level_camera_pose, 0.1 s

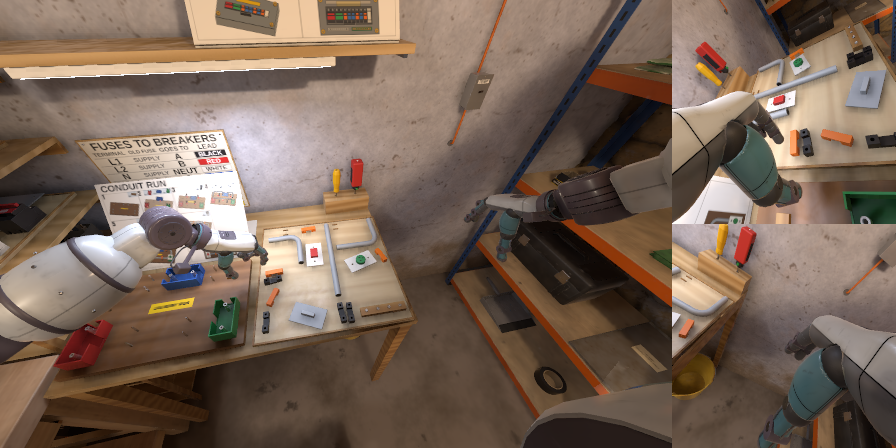R 416 462 420, 0 100 0, -14 0 99, 119, tips 21 -14 152, 30 130 154, 6 130 155. L -265 574 389, -1 100 0, -83 0 -55, 43, tips 21 -15 153, 22 -101 154, 8 -54 93. Base. Head -8 45. Camera 1526, 0 71 71, 100 0 0
R604615355500600500486500599119t500500500i500500500m500500500 L434643347499600500417500445043t500500500i500500500m500500500 B500500500 E500500

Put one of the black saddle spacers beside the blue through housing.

L441644347500600500409500459042m501500501
